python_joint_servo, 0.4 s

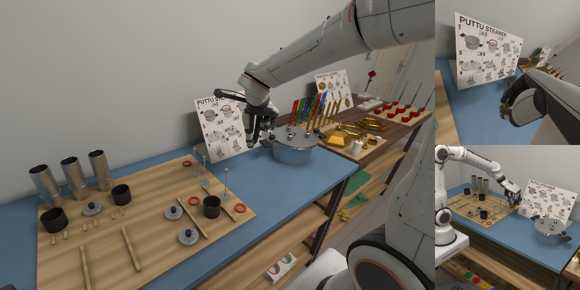R joints 9 0 119 -56 48 63, 567 -168 188, 2 -1 -100, 55 -83 2, 13, tips 21 50 177, 34 83 178, 9 85 177, -15 61 80, -31 60 72. Torso joints 527. Base. Camera 79 341 571, 70 -51 -50, -58 -82 2
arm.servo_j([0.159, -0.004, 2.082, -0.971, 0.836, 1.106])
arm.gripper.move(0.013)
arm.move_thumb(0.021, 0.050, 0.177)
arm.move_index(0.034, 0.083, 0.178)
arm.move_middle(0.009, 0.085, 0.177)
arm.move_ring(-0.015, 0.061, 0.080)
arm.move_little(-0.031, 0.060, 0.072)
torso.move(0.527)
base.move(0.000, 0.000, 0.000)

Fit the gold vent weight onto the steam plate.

arm.servo_j([0.358, 0.060, 1.990, -0.889, 0.738, 0.943])
arm.gripper.move(0.000)
arm.move_thumb(0.023, 0.060, 0.174)
arm.move_index(0.032, 0.076, 0.176)
arm.move_middle(0.009, 0.082, 0.176)
arm.move_ring(-0.015, 0.062, 0.079)
base.move(0.000, 0.000, -0.001)
